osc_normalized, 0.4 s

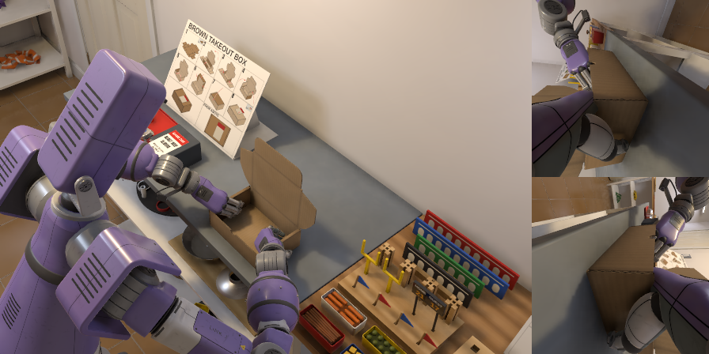R 524 -97 20, 76 3 -65, -4 100 1, 29, tips 15 25 124, 21 69 125, 4 69 125, -12 69 122. L 503 112 20, 71 3 -71, -5 100 -1, 5, tips 16 -47 123, 21 -66 124, 4 -67 124, -12 -68 121. Base. Camera -172 -847 1272, 46 55 -69, 77 -63 1

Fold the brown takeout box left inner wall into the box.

[-0.017, -0.030, 0.195, 0.009, 0.067, -0.027, 0.34, 0.000, 0.000, 0.000, 0.000, 0.000, 0.000, 0.000, 0.000, 0.000, 0.000, 0.000, 0.000, -0.012, -0.004, 0.090, -0.005, -0.004, -0.023, 0.79, -0.006, 0.101, 0.034, 0.001, -0.045, 0.007, 0.000, -0.029, 0.004, 0.000, -0.026, 0.000, 0.000, 0.000, 0.000]
